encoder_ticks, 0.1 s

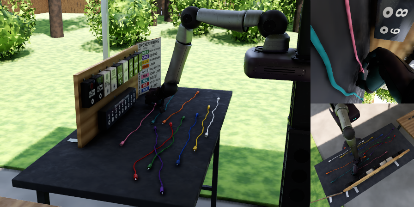R joints 13 88 0 74 41 -46 -76, 619 -254 3, 0 -78 -63, 100 0 1, 5, tips 17 30 106, 19 56 109, 6 43 74, -10 40 66, -22 39 60. Torso joints 903. Base. Camera 82 1642 645, 26 -92 -31, -96 -27 0
2194,3051,2044,2894,2511,1527,1179,5,17,30,106,19,56,109,6,43,74,-10,40,66,-22,39,60,903,0,0,2048

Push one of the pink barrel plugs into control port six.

2194,3055,2043,2894,2512,1528,1178,0,18,38,103,20,49,105,6,43,72,-10,41,65,-21,39,58,903,0,0,2048
